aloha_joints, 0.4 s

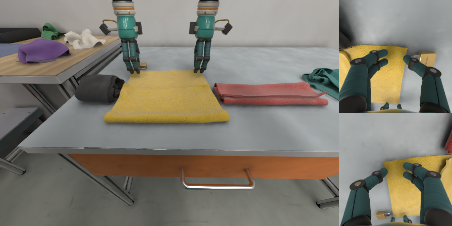R joints 91 27 -63 45 77 -88 -145, 626 -109 187, -3 1 -100, -100 0 3, 33, tips 0 -26 145, 12 25 146, -12 25 146. L joints 92 32 -70 49 -96 85 37, 622 127 187, -3 -1 -100, 100 1 -4, 33, tips 0 26 145, 12 -25 147, -12 -24 147. Torso joints 448. Base. Head 0 43. Camera 188 0 350, 73 0 -68, 0 -100 0
[1.614, 0.552, -1.220, 0.856, -1.670, 1.482, 0.641, 0.26, 0.000, 0.026, 0.145, 0.012, -0.025, 0.147, -0.012, -0.024, 0.147, 1.594, 0.470, -1.098, 0.778, 1.352, -1.531, -2.533, 0.26, 0.000, -0.026, 0.145, 0.012, 0.025, 0.146, -0.012, 0.025, 0.146, 0.448, 0.000, 0.000, 0.000, -0.001, 0.749]

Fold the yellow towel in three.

[1.610, 0.538, -1.223, 0.828, -1.675, 1.470, 0.627, 0.27, 0.000, 0.026, 0.145, 0.012, -0.025, 0.147, -0.012, -0.024, 0.147, 1.591, 0.457, -1.100, 0.754, 1.346, -1.518, -2.545, 0.27, 0.000, -0.026, 0.145, 0.012, 0.025, 0.146, -0.012, 0.025, 0.146, 0.448, 0.000, 0.000, 0.000, -0.001, 0.747]
